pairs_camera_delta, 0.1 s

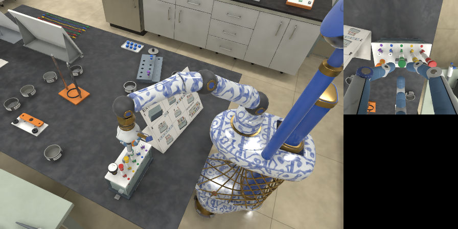R -171 131 958, -5 62 78, -81 44 -40, 27, tips 0 -22 146, 18 11 146, -18 11 146. Base. Camera 1924, 4 -63 -78

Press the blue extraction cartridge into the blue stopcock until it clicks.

position x=+0 y=-1 z=+0 grip=+1 thumb thumb_x=+0 thumb_y=+0 thumb_z=+0 index index_x=+0 index_y=+0 index_z=+0 middle middle_x=+0 middle_y=+0 middle_z=+0 | base forward=-4 left=-7 turn_left=+0.0
